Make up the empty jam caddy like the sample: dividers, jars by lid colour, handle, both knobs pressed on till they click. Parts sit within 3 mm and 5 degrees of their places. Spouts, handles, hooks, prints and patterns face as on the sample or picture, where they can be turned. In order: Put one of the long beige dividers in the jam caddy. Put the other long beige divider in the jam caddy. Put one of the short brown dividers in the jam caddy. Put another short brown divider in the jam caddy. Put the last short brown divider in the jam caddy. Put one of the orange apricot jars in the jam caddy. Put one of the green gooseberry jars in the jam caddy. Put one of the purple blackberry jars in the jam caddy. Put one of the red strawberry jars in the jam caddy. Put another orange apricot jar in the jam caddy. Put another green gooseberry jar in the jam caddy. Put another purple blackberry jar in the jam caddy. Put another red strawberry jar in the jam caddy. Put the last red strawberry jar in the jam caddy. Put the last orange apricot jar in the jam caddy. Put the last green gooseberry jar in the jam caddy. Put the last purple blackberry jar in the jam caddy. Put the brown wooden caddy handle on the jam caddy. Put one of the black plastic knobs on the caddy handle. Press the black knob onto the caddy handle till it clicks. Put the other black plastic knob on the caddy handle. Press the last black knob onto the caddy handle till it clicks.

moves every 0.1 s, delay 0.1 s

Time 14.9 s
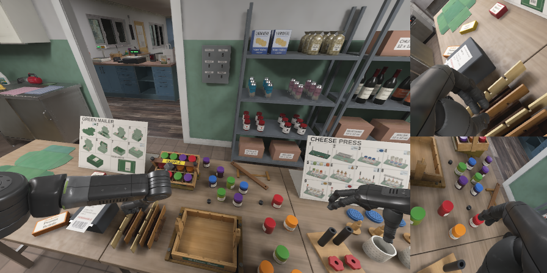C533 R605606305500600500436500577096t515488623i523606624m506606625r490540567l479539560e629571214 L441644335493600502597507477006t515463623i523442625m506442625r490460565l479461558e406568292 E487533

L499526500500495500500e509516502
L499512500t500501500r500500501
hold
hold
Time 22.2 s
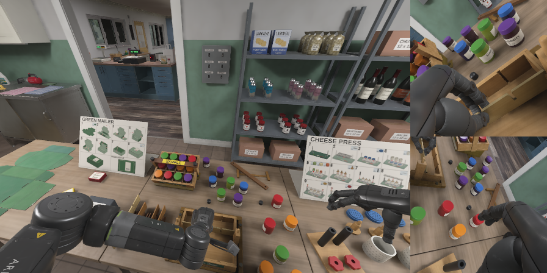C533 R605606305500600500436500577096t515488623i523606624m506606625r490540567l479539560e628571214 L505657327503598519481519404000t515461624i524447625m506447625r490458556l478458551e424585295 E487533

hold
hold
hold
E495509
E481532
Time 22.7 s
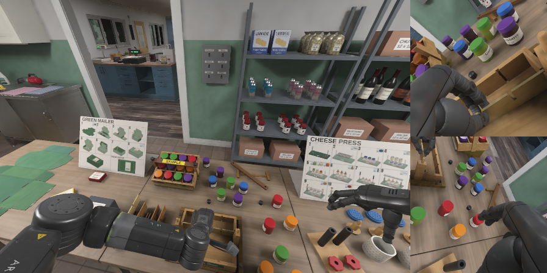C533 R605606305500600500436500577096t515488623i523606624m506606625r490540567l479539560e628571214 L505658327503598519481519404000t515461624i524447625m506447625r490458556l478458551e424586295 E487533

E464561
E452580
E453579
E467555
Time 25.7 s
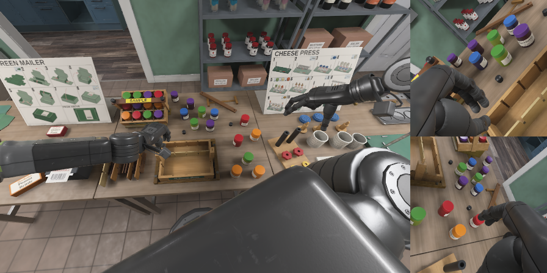C556 R584598331500600500420500560096t515488623i523606624m506606625r490540567l479539560e629563248 L458633333504599515468516407009t515465624i524441626m506441625r490459566l478461559e390555268 E473556

L445499502498527500500
L454498500499521500500
L467498498499516500500
L475498497499513500500e505487502
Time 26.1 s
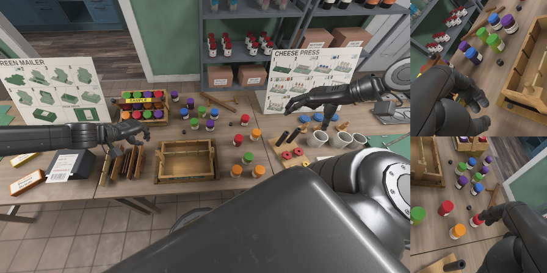C556 R584598331500600500420500560096t515488623i523606624m506606625r490540567l479539560e629563248 L437632334508599511437513423009t515465624i524441626m506441625r490459566l478461559e389533264 E473556

L476499496499512500500e497498496
L471500493499513501500e493503493
L461501489499519501500e490509491
L451500486498524502500e485517486
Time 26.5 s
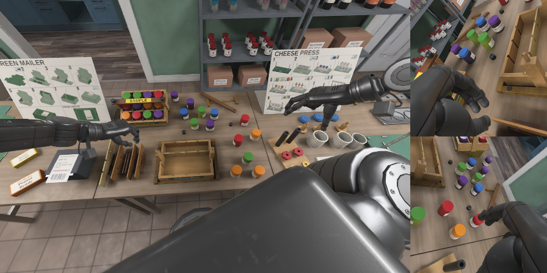C556 R584598331500600500420500560096t515488623i523606624m506606625r490540567l479539560e628563248 L427632332509599509425512435009t515465624i524441626m506441625r490459566l478461559e387533262 E473556

L447502482498526502500e484523485
L447505480498527502500e486529486
Re500500500 L451512481499526502500e491536493
R499499500 L458520484499523502500e497539498
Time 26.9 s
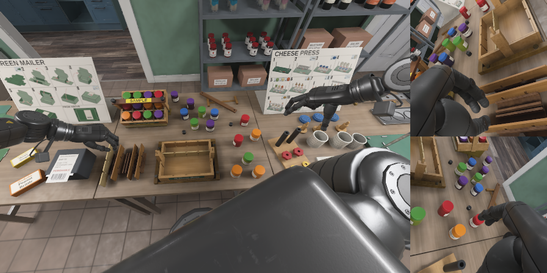C556 R584598331500600500420500560096t515488623i523606624m506606625r490540567l479539560e629563248 L406634325508600504406509466009t515465624i524441626m506441625r490459566l478461559e381542257 E473556

L474523490499518501500e503537505
L488520495499511501500e505526506
L497511498e503513504
hold
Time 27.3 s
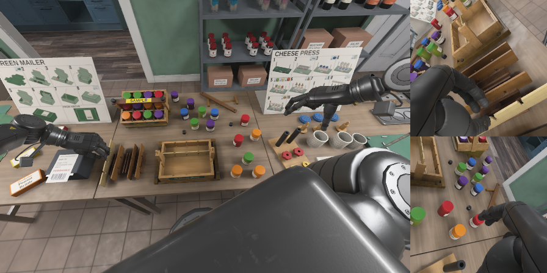C556 R584598331500600500420500560096t515488623i523606624m506606625r490540567l479539560e629563248 L397642321507600501401507487009t515465624i524441626m506441625r490459566l478461559e381556257 E473556

L500499500500500500500
L499500500
hold
hold
L500506500
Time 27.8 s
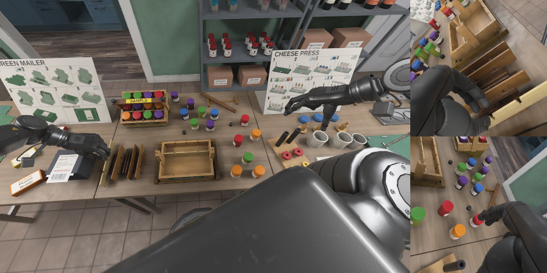C556 R584598331500600500420500560096t515488623i523606624m506606625r490540567l479539560e629563248 L397643321507600501401507488009t515465624i524441626m506441625r490459566l478461559e381557258 E473556

L500514500500501500500e502516500
L500518500
L499517499
L499511500
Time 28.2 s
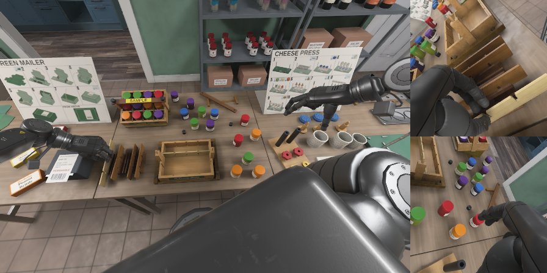C556 R584598331500600500420500560096t515488623i523606624m506606625r490540567l479539560e629563248 L397648321507600500401507488009t515465624i524441626m506441625r490459566l478461559e382562258 E473556

hold
hold
hold
Lt500496500i500505500m500504500
Lt500495500i500506500m500505500
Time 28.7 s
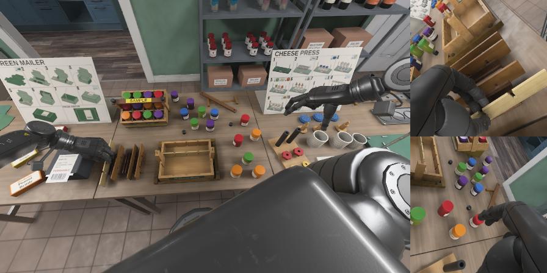C556 R584598331500600500420500560096t515488623i523606624m506606625r490540567l479539560e629563248 L397650321507600501401507489009t515465624i524441626m506441625r490459566l478461559e383564259 E473556

Li500506500m500505500
Lt500495500i500505499m500505500
Lt500498499i500502499m500501499
Lt501492497i499504498m500503498r500500499l501500499
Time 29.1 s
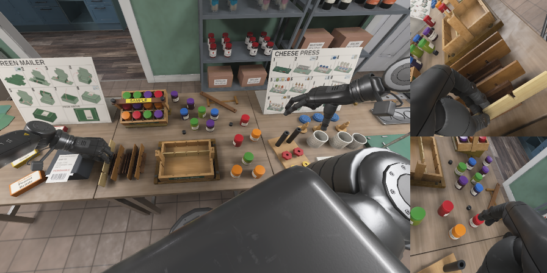C556 R584598331500600500420500560096t515488623i523606624m506606625r490540567l479539560e629563248 L397650321507600501401507488001t515462625i524447626m506446626r490459566l478461559e383564258 E473556

Lt502486494i498507497m499505496r500500497l501500497
Lt502484494i498508497m499507497
Lr500500497
Lr500500497l501500498e501496502
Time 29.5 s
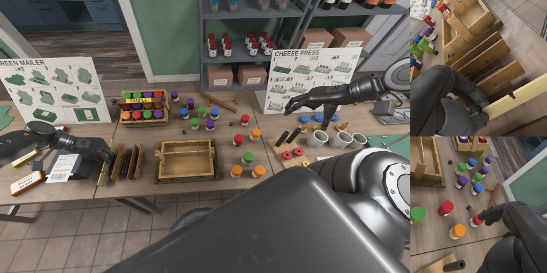C556 R584598331500600500420500560096t515488623i523606624m506606625r490540567l479539560e629563248 L397650321507600501401507488000t515460624i524447625m506446625r490459563l479461557e383564258 E473556

Ll501499498
L499498500r500500497l500499498e502493505
L499490500l500500498e500486501
L499477500r500499497l500500498e496478497
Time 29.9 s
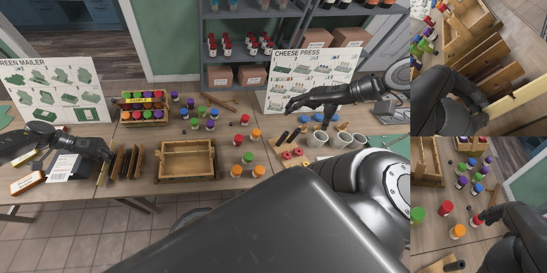C556 R584597331500600500420500560096t515488623i523606624m506606625r490540567l479539560e629563248 L397650321507600501401507489000t515461624i524447625m506446625r490459560l479460554e384562260 E473556

L500462500500499500500
L500450500500498500500r500499498l500499498
L508446503500493499500
L519448508500487499500m500507496r499499498
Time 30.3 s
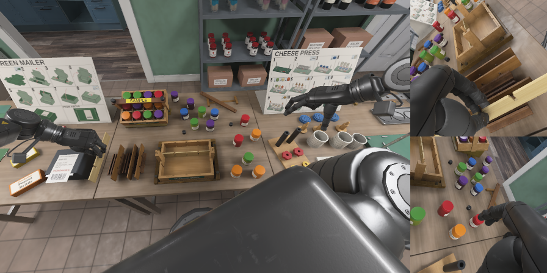C556 R584598331500600500420500560096t515488623i523606624m506606625r490540567l479539560e629563248 L398631321507600501401507484000t515461624i524447625m506446625r490459557l479459552e380547255 E473556

L532460515501480500500
L543472520501476500500
L550484523501473499500e509471505
L553491524501472499500
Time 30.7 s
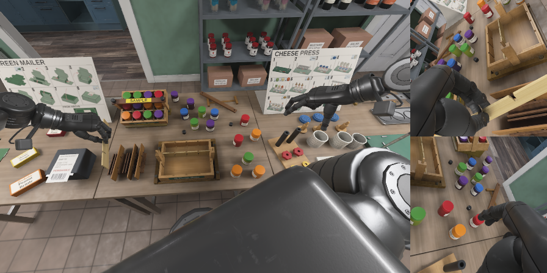C556 R584598331500600500420500560096t515488623i523606624m506606625r490540567l479539560e629563248 L412619328506600504409507459000t515461624i524448625m507446625r490458556l478459551e379537252 E473556

L554497521501472500500
L555499517501473500500
L542500510501480500500
L523500503501488500500
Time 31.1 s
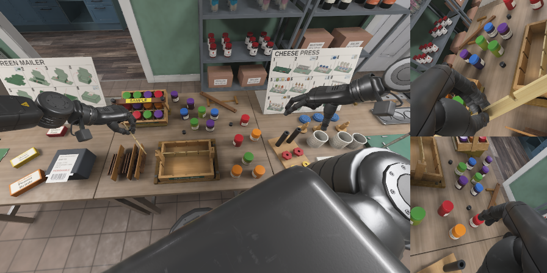C556 R584598331500600500420500560096t515488623i523606624m506606625r490540567l479539560e629563248 L434617335504600506431507428000t515461624i524448625m507446625r490458556l478459551e388524260 E473556

L511499499501493500500
L508499498501495500500
L509499499500495500500
L512499500500495500500
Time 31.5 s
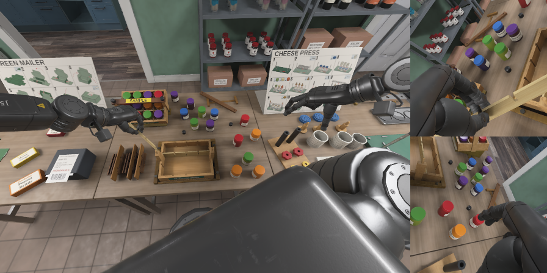C556 R584597331500600500420500560096t515488623i523606624m506606625r490540567l479539560e629563248 L440617335503600508439508421000t515461624i524448625m507446625r490458556l478459551e395518264 E473556

L513499501501495499500
L510500500501495500500e508496505
L508501498500495501500e507497505
L508500498499495501500e506498504
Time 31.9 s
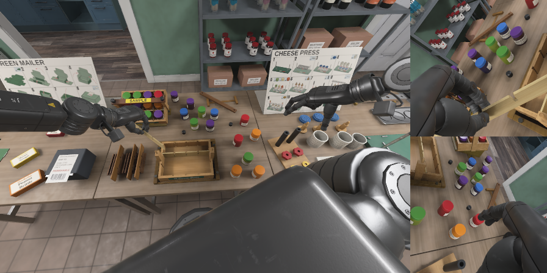C556 R584598331500600500420500560096t515488623i523606624m506606625r490540567l479539560e628563248 L445617335502600509446508416000t515461624i524448625m507446625r490458556l478459551e399515267 E473556

L515500496500492500500e507499505
L532500489500484500500e512500510
L548499482501477500500e514507516
L553501474500473501500e512521521
